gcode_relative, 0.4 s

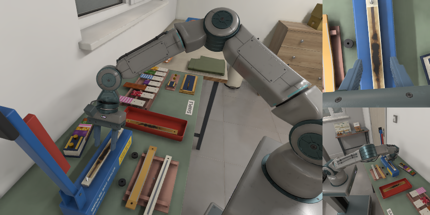R 569 271 121, -14 31 -94, 91 41 0, 46. Base. Camera 179 515 609, 47 -65 -59, -78 -62 7

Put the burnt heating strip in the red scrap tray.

G91 G1 X-0.7 Y1.4 Z-27.0
